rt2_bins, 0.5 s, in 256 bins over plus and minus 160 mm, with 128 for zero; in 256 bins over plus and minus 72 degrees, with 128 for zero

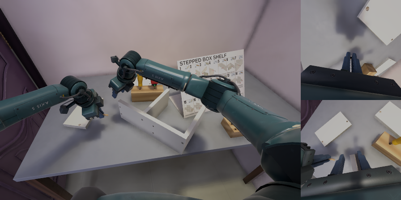R 630 -83 171, 41 25 -88, 53 -85 1, 40. L 584 16 109, 22 -22 -95, 96 -12 25, 6. Base. Head -22 42. Camera 107 -31 579, 69 -28 -67, -37 -93 0

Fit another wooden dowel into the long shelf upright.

0 128 128 128 128 128 128 163 150 119 88 87 158 164 255 128 128 128 128 128
